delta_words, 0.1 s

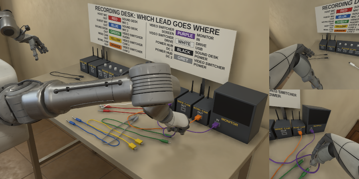R 175 679 947, -3 91 41, 100 0 6, 0, tips 18 43 124, 20 55 123, 7 49 67, -11 46 60. L -524 516 1451, 42 91 -2, -6 0 -100, 104, tips 9 10 133, 25 -112 135, 6 -113 135, -11 -113 131. Base. Camera 1609, 0 45 89, 100 0 0

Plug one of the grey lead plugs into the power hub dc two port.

R right 30 down 9 away 1 ccw 10 tipleft 1t503525487i504480487m500500500r500499501 L right 0 tipaway 0 B500500500
